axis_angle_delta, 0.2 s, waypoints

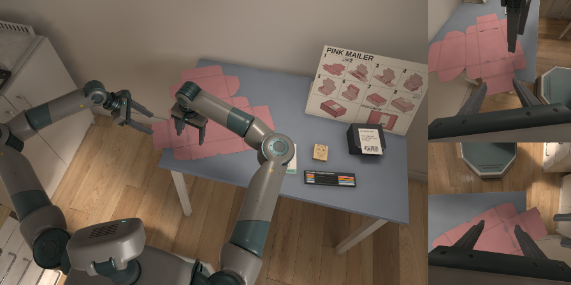R 612 27 98, -3 6 -100, 21 98 6, 86. L 634 205 104, 19 -54 -82, -94 -34 1, 74. Base. Camera -22 -260 1207, 49 15 -86, 24 -97 -3

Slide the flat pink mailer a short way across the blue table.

right position: 3.1 -1.3 -0.8; rotation: 0.30 0.15 -0.94 20.7; gripper: 4.6
left position: 4.6 -4.7 -2.0; rotation: -0.44 0.12 0.89 0.2; gripper: 3.4
base: 0.0 0.0 0.0
